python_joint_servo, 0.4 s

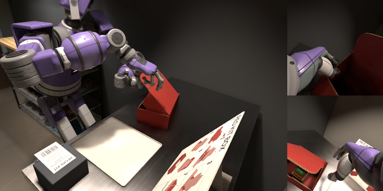R joints 115 48 -80 112 64 -68 60, 550 -94 217, 10 18 -98, 97 19 13, 57, tips 15 11 124, 24 83 125, 6 83 125, -10 40 66. L joints 66 38 -84 122 -40 -109 164, 509 144 96, 96 -16 -23, -21 -95 -22, 0, tips 19 -39 124, 24 -53 126, 6 -49 124, -10 -43 55. Torso joints 456. Base. Camera 818 -703 558, -37 78 -50, 89 46 5
right.servo_j([2.009, 0.839, -1.389, 1.955, 1.116, -1.181, 1.043])
right.gripper.move(0.057)
right.move_thumb(0.015, 0.011, 0.124)
right.move_index(0.024, 0.083, 0.125)
right.move_middle(0.006, 0.083, 0.125)
right.move_ring(-0.010, 0.040, 0.066)
left.servo_j([1.148, 0.662, -1.472, 2.122, -0.703, -1.895, 2.868])
left.gripper.move(0.000)
left.move_thumb(0.019, -0.039, 0.124)
left.move_index(0.024, -0.053, 0.126)
left.move_middle(0.006, -0.049, 0.124)
left.move_ring(-0.010, -0.043, 0.055)
torso.move(0.456)
base.move(0.000, 0.000, 0.000)

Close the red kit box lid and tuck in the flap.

right.servo_j([2.107, 0.597, -1.408, 1.773, 1.240, -1.344, 0.868])
right.move_ring(-0.010, 0.041, 0.065)
left.servo_j([1.146, 0.666, -1.476, 2.118, -0.687, -1.883, 2.862])
left.move_thumb(0.020, -0.078, 0.101)
left.move_index(0.018, -0.031, 0.115)
left.move_middle(0.004, -0.033, 0.113)
left.move_ring(-0.010, -0.043, 0.056)
